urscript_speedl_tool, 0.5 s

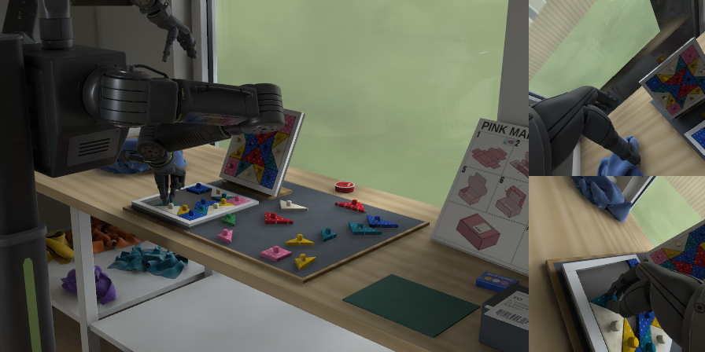R -246 585 1704, 0 100 -1, 26 1 97, 6, tips 13 30 104, 20 47 106, 6 49 105, -8 35 49, -18 34 44. L -228 260 1939, 0 100 0, -71 0 -71, 81, tips 13 10 103, 18 -89 104, 3 -90 105, -11 -90 102, -24 -88 86. Base. Camera 624, 0 29 96, 100 0 0

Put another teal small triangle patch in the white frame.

speedl(in_tool([0.000, 0.000, 0.003, 0.00, 0.00, 0.00]), a=5) # right
rq_move(199) # right
set_thumb([-0.002, -0.021, 0.004]) # right
set_index([0.002, 0.025, 0.002]) # right
set_middle([0.001, 0.019, 0.003]) # right
set_ring([0.000, 0.001, 0.003]) # right
set_little([-0.001, 0.000, 0.002]) # right
speedl(in_tool([0.000, 0.000, 0.000, 0.00, 0.00, 0.00]), a=5) # left
rq_move(0) # left
set_thumb([0.000, 0.000, 0.000]) # left
set_index([0.000, 0.000, 0.000]) # left
set_middle([0.000, 0.000, 0.000]) # left
set_ring([0.000, 0.000, 0.000]) # left
set_little([0.000, 0.000, 0.000]) # left
set_base([0.000, 0.000, 0.000])
